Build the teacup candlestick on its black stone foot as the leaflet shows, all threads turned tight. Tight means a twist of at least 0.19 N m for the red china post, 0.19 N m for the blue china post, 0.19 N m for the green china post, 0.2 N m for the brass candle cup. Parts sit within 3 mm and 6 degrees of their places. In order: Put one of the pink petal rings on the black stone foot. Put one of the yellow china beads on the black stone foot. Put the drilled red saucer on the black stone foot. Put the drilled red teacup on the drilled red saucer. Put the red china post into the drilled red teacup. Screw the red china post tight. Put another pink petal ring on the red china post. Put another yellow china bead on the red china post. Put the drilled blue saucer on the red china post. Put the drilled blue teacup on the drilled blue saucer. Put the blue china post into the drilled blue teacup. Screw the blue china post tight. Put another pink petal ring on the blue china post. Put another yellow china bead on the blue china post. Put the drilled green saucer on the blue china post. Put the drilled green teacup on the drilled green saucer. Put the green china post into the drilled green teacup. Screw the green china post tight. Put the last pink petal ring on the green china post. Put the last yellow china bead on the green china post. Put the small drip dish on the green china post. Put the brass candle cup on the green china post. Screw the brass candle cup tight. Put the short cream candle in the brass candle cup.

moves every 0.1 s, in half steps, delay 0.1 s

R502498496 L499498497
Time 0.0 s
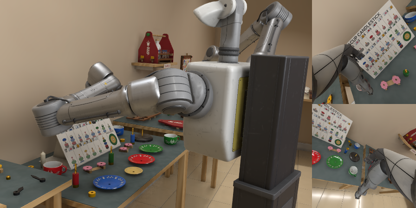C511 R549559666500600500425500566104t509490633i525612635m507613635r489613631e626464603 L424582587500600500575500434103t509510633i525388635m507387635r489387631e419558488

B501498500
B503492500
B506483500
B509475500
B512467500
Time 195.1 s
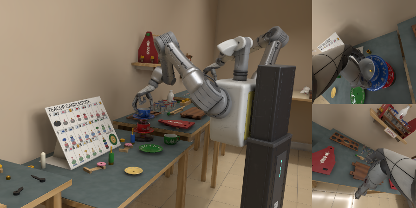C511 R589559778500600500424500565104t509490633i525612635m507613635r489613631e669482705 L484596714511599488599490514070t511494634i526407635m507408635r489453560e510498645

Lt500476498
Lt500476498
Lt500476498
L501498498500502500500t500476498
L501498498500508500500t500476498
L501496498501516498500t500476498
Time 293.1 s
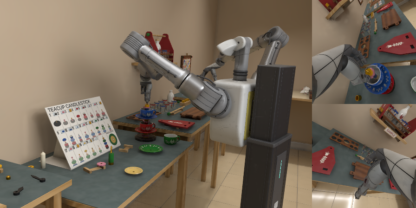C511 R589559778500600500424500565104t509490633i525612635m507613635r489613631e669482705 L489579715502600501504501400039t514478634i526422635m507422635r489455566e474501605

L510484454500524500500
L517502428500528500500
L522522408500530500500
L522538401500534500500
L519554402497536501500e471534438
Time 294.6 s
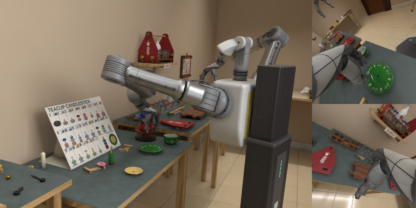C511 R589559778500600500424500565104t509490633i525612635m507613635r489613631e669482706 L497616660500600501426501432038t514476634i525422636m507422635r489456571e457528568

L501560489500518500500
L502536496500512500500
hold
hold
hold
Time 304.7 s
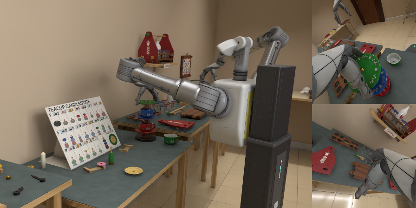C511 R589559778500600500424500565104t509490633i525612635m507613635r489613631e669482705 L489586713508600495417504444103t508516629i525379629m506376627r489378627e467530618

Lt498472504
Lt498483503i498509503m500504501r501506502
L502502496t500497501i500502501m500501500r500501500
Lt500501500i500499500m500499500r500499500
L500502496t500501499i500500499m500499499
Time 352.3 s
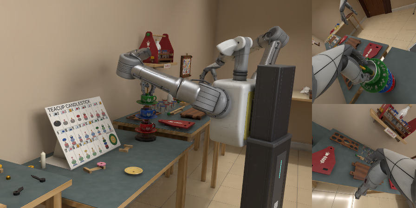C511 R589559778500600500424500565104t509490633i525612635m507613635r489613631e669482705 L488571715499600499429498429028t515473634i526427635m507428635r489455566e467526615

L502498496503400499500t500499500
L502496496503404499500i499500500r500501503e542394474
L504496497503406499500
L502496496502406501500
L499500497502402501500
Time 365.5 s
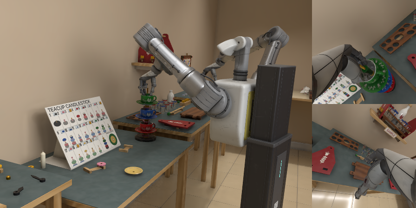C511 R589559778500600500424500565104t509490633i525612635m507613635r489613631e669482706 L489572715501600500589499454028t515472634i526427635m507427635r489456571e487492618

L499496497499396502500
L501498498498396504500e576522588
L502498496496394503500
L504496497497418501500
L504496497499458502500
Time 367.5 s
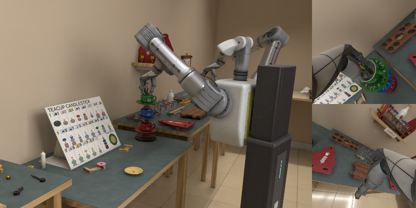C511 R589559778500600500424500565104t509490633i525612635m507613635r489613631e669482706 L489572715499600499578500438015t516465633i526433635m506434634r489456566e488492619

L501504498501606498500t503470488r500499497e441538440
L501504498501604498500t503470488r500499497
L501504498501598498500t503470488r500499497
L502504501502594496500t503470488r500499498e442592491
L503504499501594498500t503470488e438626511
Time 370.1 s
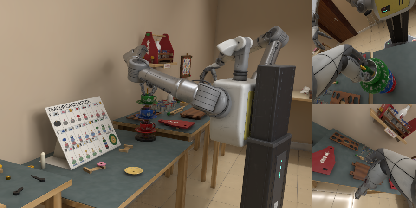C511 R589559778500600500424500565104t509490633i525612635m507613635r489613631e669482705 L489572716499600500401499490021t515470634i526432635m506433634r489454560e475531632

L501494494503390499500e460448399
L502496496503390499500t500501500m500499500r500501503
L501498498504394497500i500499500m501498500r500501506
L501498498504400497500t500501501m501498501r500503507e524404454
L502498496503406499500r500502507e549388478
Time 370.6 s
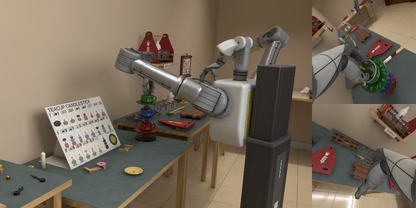C511 R590559778500600500424500565104t509490633i525612635m507613635r489613631e669482705 L489572715499600499454498411026t515471633i526428635m506429634r489455563e467517608

L502496496502410501500r500501505
L502496496502412501500
L499498497502406501500r500500502
L496498498502398501500e556458549
L498498499501392503500
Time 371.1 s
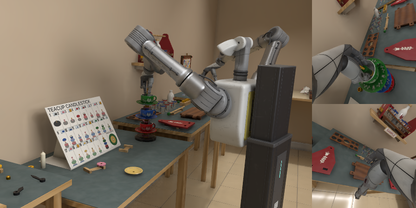C511 R590559778500600500424500565104t509490633i525612635m507613635r489613631e669482705 L489572715501600499534499406028t515472634i526428635m507427635r489457571e479495607

L500496500500388504500e578468580
L501496498500412504500
L501496498500456504500
L497496496499486502500
hold
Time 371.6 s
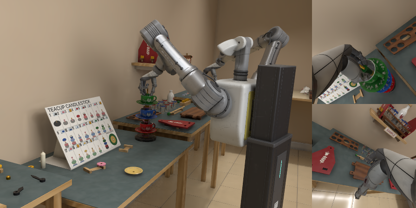C511 R590560778500600500424500565104t509490633i525612635m507613635r489613631e669482705 L489572715500600500590500457028t515472634i526428635m507427635r489457571e494488621

hold
L503496499500502500500t501496500i499502501m500503500
L503496499500504500500t501494500i499506501m500507500
L500496496500508500500i500509500m500505500
L498498495500520500500t501495500i500506500m500501500
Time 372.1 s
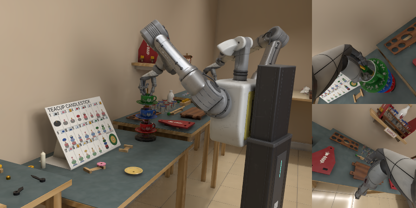C511 R590559778500600500424500565104t509490633i525612635m507613635r489613631e669482705 L489572715500600500590500457022t515469634i526430636m507430635r489457571e494488621

L500500496500552500500t500494498i500504498m500504498e464512466
L502502496500584500500t502482494i498509497m500509496r500499497
L500502496501600498500t503472488i497514494m499515493r500500497e433534439
L500502496501604498500t503469487i497516494m499516493r500500497
L499502497503600499500t503471488i497517494r500500497
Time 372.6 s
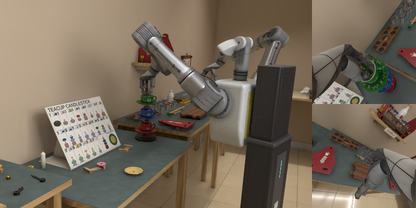C511 R589559778500600500424500565104t509490633i525612635m507613635r489613631e669482705 L489572715500600499556499417016t516465634i526433636m506432635r489456569e483492611

L500504500503594499500t503471488r500500497
L500504500501586498500t503471488r500500497e445580490
L500502500501580498500t503471488m501514494r500499497
L500504500501568498500t502471488r500499497
L501502498501552498500t502471488r500499497
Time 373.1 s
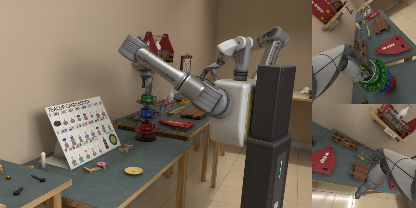C511 R589559778500600500424500565104t509490633i525612635m507613635r489613631e669482706 L489572715499600500479499402014t516464634i525434635m505433635r489456565e470507605

L504502497501532498500t502471488i498515494r500499497
L504502497501516498500t502471488m501515493
Lt502472488r500499499
Lt501472488r500499499
L501498498500500500500t501472488
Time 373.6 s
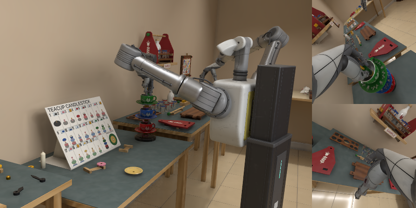C511 R589559778500600500424500565104t509490633i525612635m507613635r489613631e669482706 L488572715500600501457501410013t516464633i526436635m504432635r489454561e467515606

Lt501472489
Lt501472489m502516493
Lt501472489
Lt501472488
L501498498500500500500t501472488m501515493
Lt501472488
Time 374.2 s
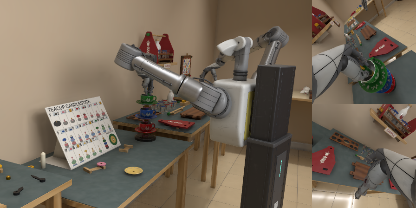C511 R589559778500600500424500565104t509490633i525612635m507613635r489613631e669482705 L488572715500600501458501409013t516464633i527436635m505432635r489454560e467515606

Lt500472488
Lt500472488m501516493
L501500498500504500500t500483494i498509497m501510496
L503502499500506500500t500497499i500501499m500502499
L504502500498508499500t500501500i500499500m500499500
hold
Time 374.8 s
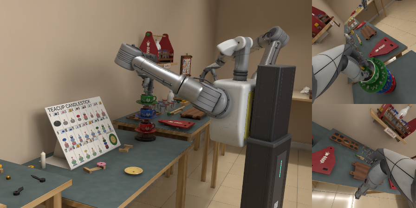C511 R589559778500600500424500565104t509490633i525612635m507613635r489613631e669482705 L489572715500600501457500410015t516465633i527435635m505431635r489454560e467515606

L501502498t500499500i500498500m500499500
L499502497t500499500m500499500
Lt500502499i500496500m500496500
Lt499504500i500494501m501495500r500502504
Lt499505500i499495501m501497500r500501506
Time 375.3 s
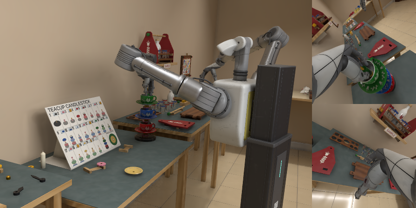C511 R589559778500600500424500565104t509490633i525612635m507613635r489613631e669482706 L489573715500600500456500410022t516468633i527432635m505428635r489454560e467516606

Lr500501507
Lt500501501i499499500m501498501r500501506
L502492496t500502501i500496500m502495501r500501505
L500474496t499505500i500493500m502491500
L499450497t499509500i500490500m501489500
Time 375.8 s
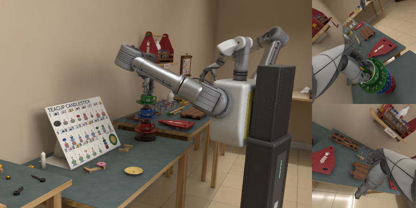C511 R589559778500600500424500565104t509490633i525612635m507613635r489613631e669482705 L489572715500600500455500410031t515473635i526426635m507424636r489456570e467515606

L501426498t498511500i500489500m500490500r500500501
L498420490500504500500t498511500i500489500m499490500e513474500
L489434474500510500500t499508500i500492500m499494500e505482489
L472458454500514500500e490500472
L455484430500518500500e475516451
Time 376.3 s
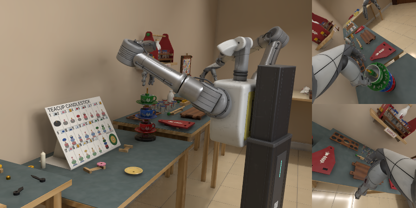C511 R590559778500600500424500565104t509490633i525612635m507613635r489613631e669482705 L487555712500600500451500413060t512487634i526411636m507410635r489456571e469510605

L444506411500520500500e470526435
L446526403500520500500e470532426
L451540403498518499500e473536426
L455548403498516499500e477536427
L459554405498516499500e481536427
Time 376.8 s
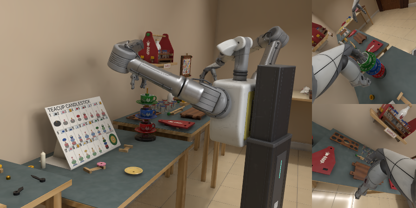C511 R589559778500600500424500565104t509490633i525612635m507613635r489613631e669482705 L474560689500600501438500422062t512488634i526410636m507410635r489456571e462516587

L461558406498514499500
L462562408498512499500
L464562408498512499500
L466562408500512500500e498530434
L467564411500512500500e501524440
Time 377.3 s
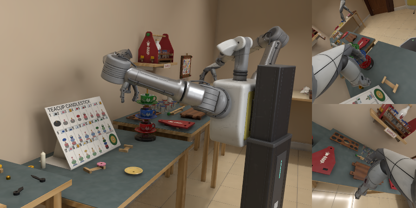C511 R589559778500600500424500565104t509490633i525612635m507613635r489613631e669482706 L464576665500600501428501430062t512488634i526410636m507410635r489456571e458526566

L467564411497512501500
L467564411497512501500
L467564411500512500500
L469564412500512500500
L470564410498512499500e511520452
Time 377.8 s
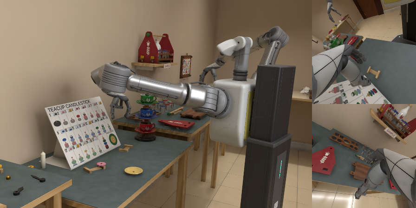C511 R589559778500600500424500565104t509490633i525612635m507613635r489613631e669482706 L454593642500600501421501438062t512488634i526410636m507410635r489456571e459533549

L470564408498512499500e513512457
L471562411499512502500e513512462
L472562409499514502500
L473562408497514501500
L475562409498514499500
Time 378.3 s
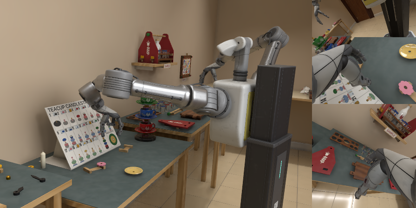C511 R589559778500600500424500565104t509490633i525612635m507613635r489613631e669482706 L446610618500600501414501448062t512488634i526410636m507410635r489456571e463537536

L478562410500514500500
L481560414499514502500
L485554427497514501500
L491542448497510501500
L495528470500506500500
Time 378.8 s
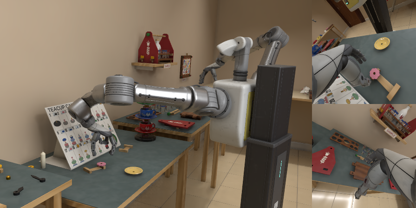C511 R589559778500600500424500565104t509490633i525612635m507613635r489613631e669482706 L441626597500600501409501459062t512488634i526410636m507410635r489456571e466542529

L497512487
hold
hold
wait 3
L504498502
hold
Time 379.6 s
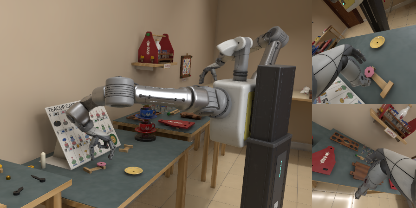C511 R589559778500600500424500565104t509490633i525612635m507613635r489613631e669482706 L440629595500600501408501461062t512488634i526410636m507409635r489456571e466543528

L502498501
hold
hold
L501506498t501496500i500503500m500503500
L501516498t501493500i500505500m500505500
L503524499499502502500m500505500
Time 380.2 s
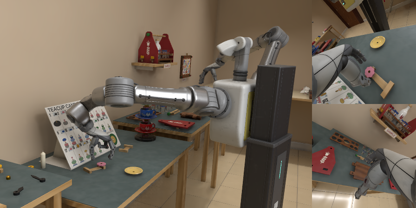C511 R589559778500600500424500565104t509490633i525612635m507613635r489613631e669482706 L441629595500600501408501461061t512487634i526410636m507410635r489456571e466543528

L503526499i500505500m500505500e491508513
L502522501t501496500i500505500m500505500
L500518500500498500500t501496500i500505500m500505500
Lt501496500i500506500m500505500
L501502498t501496500i500506500m500505500
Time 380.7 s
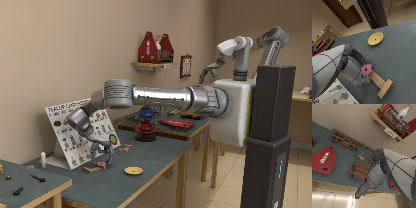C511 R589559778500600500424500565104t509490633i525612635m507613635r489613631e669482706 L441636595500600500408500461044t514479634i526419636m507418635r489456571e465545530

Lt501496500i500506500m500505500
Lt501496500i500506500m500505500
Lt500500499i500501500m500505500
Lt500495499i499502499m500502499
Lt501487497i499505498m500504498r500500498
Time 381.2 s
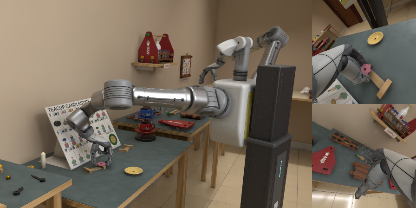C511 R589559778500600500424500565104t509490633i525612635m507613635r489613631e669482706 L441636595500600500408500461035t514477635i526425636m507425636r489456571e465546530

Lt502481496i499508498m500506497r500500497
Lt501483496r500500497
Lt501484497m500507498r500500497
Lt501484496i499509498r500500497
Lt501484496r500500497
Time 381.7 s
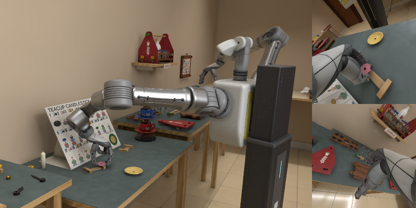C511 R589559778500600500424500565104t509490633i525612635m507613635r489613631e669482706 L440636595500600500408500461033t514474634i526425635m507424635r489456568e465546530

Lt501483496m500508497r500500497
L504488502t501483496i498509498r500499497
L505474507t501483496r500499497
L515462523t501482496r500499497
L526454545500498500500t501482496r500499498
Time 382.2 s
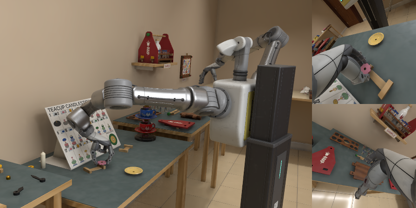C511 R589559778500600500424500565104t509490633i525612635m507613635r489613631e669482706 L441634595500600500408500461033t515474634i526426635m507425635r489455563e465545530

L538446567498496499500t501482496i499510498
L545440579498494499500t501482496r500499499
L548438583500494500500t501482496e490478529
L548438583t501482496
L548438583503496499500t501482496
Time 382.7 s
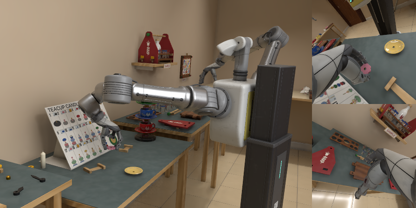C511 R589559778500600500424500565104t509490633i525612635m507613635r489613631e669482706 L450620613500600499410499457033t514474634i526426635m507425635r489454560e464540534

L548440585501494498500t501482496
L547438585501494498500t501482496
L545438584500496500500t501482496
L546436582502496501500t501482496e486480554
L544434581503496499500t501482496e488476559
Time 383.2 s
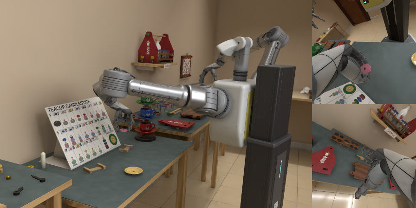C511 R589559778500600500424500565104t509490633i525612635m507613635r489613631e669482706 L462604635500600499411499454033t514474634i526426635m507425635r489454560e460537545

L541430582503496499500t501482496e489476566
L538430580501496498500t501482496e490478567
L537426577500496500500t501482496e494474569
L533422575502496501500t501482496e498472571
L531420575t501482496e501472568
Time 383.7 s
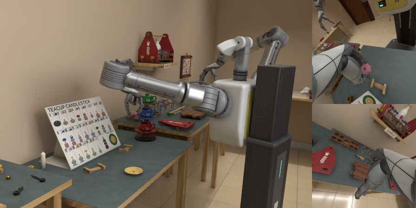C511 R589559778500600500424500565104t509490633i525612635m507613635r489613631e669482706 L473586657500600499413499450033t514474634i526426635m507425635r489454560e457530562

L527420574503498499500t501482496e505470574
L525422578501496498500t501482496
L525428583500496500500t501482495
L524438589500494500500t501482495
L523450595502494501500t501482496e522474597
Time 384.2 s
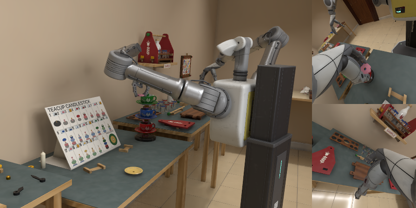C511 R589559778500600500424500565104t509490633i525612635m507613635r489613631e669482705 L480565678500600499415500448033t514474634i526426635m507425635r489454560e459522582

L522462601502492501500t501482496
L523474604502490501500t501482496m500508498
L520486602502490501500t501482496
L518498592502490501500t501482496e536500588
L512510565504492502500t501482496
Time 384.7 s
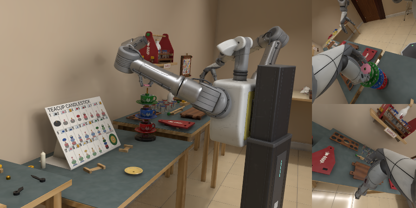C511 R589559778500600500424500565104t509490633i525612635m507613635r489613631e669482705 L486556705501600498419500442033t514474634i527426635m507425635r489454560e466518608

L507518535t501482495
L501514512502498501500t501482495
L499506502t501482495
Lt501482496
Lt501482496
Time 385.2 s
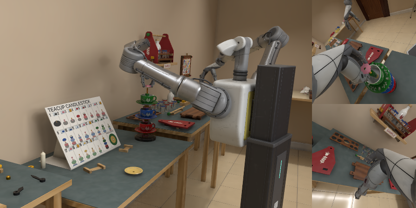C511 R589559778500600500424500565104t509490633i525612635m507613635r489613631e669482705 L488559716500600499421499439033t515474634i527426636m507424635r489454560e470519617

Lt501482496
Lt501482495
L499500493t501482495
Lt501482495
Lt501482496
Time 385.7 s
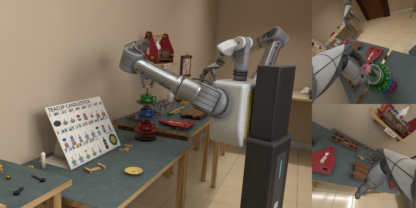C511 R589559778500600500424500565104t509490633i525612635m507613635r489613631e669482705 L488560715500600499421499439033t515474634i527426636m507424635r489454560e470519617

L500498496t501482496
Lt501482496
Lt501482496
L501500498t501482496
L500502500t501482495
L500506500t501482495
L501508498t501482495
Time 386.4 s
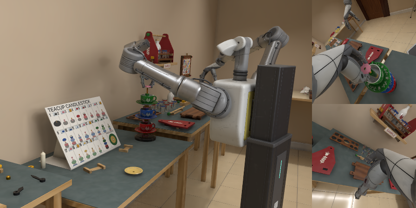C511 R589559778500600500424500565104t509490633i525612635m507613635r489613631e669482705 L488560716500600499421499439033t515474634i527426636m507424635r489454560e470519617

L502508496t501482496
L502506496t501482496
Lt501482496
L499500497t501482496
Lt501482495
Lt501482495
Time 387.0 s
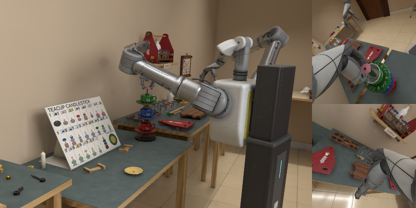C511 R589559778500600500424500565104t509490633i525612635m507613635r489613631e669482705 L488562716500600499421499439033t514474634i527426636m507424635r489454560e469520617

Lt501482495
L502504496t501482496
L502512496t501482496i498510497
L500520496t501482496
L499526497t501482496
L499526497t501482496e498510499
